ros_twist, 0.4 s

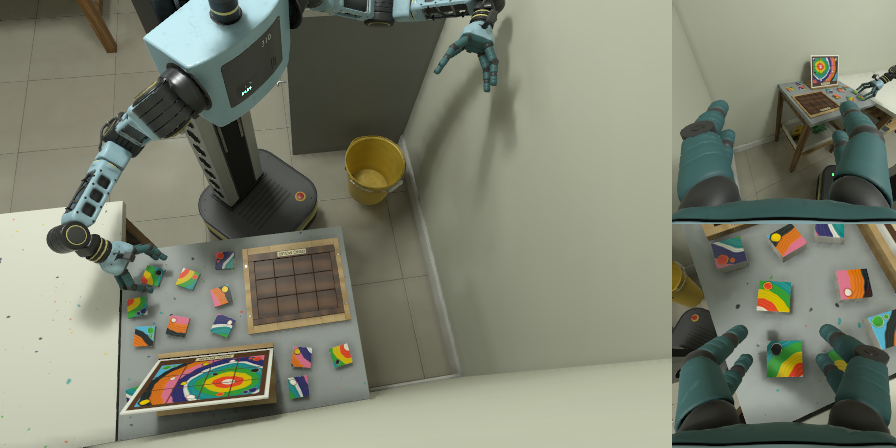R 143 -505 830, 56 23 -80, 39 -92 1, 74, tips 19 -45 131, 19 45 131, -19 45 131, -19 -45 131. L 521 314 1130, 30 -93 -23, -94 -33 9, 112, tips 19 66 131, 19 -66 131, -19 -66 131, -19 66 131. Base. Camera 652 -490 1939, -17 33 -93, 80 59 6

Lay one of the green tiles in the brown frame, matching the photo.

right_twist: {linear: {x: 0.002, y: 0.000, z: -0.041}, angular: {x: 0.00, y: 0.00, z: 0.00}}
right_gripper: {position: 0.051}
right_thumb: {thumb_x: 0.000, thumb_y: 0.033, thumb_z: 0.000}
right_index: {index_x: 0.000, index_y: -0.030, index_z: 0.001}
right_middle: {middle_x: 0.000, middle_y: -0.031, middle_z: 0.000}
right_ring: {ring_x: 0.000, ring_y: 0.032, ring_z: 0.000}
left_twist: {linear: {x: 0.000, y: 0.000, z: 0.000}, angular: {x: 0.00, y: 0.00, z: 0.00}}
left_gripper: {position: 0.112}
left_thumb: {thumb_x: 0.000, thumb_y: 0.000, thumb_z: 0.000}
left_index: {index_x: 0.000, index_y: 0.000, index_z: 0.000}
left_middle: {middle_x: 0.000, middle_y: 0.000, middle_z: 0.000}
left_ring: {ring_x: 0.000, ring_y: 0.000, ring_z: 0.000}
cmd_vel: {linear: {x: 0.000, y: 0.000}, angular: {z: 0.000}}
